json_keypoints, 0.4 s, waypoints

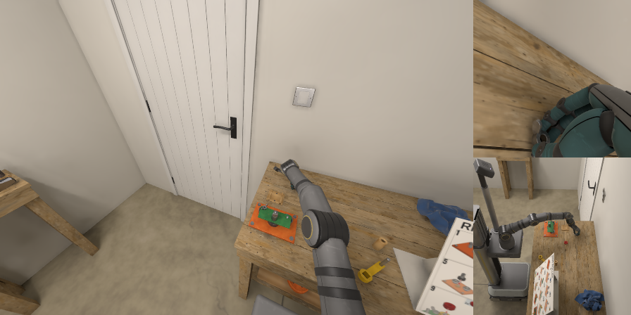R 677 136 13, -1 0 -100, 82 -57 0, 10, tips 12 27 105, 21 50 105, 5 49 105. Base. Camera 20 193 644, 74 31 -60, 39 -92 0
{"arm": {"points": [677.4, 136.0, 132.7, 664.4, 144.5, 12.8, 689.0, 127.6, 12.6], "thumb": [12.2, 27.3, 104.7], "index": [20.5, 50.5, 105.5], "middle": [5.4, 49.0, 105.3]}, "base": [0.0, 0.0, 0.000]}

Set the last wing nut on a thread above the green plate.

{"arm": {"points": [654.1, 120.0, 162.6, 644.0, 122.0, 42.6, 663.5, 117.5, 42.6], "thumb": [13.3, 41.0, 100.4], "index": [19.1, 44.4, 103.5], "middle": [5.1, 43.9, 103.3]}, "base": [0.1, 0.0, 0.000]}
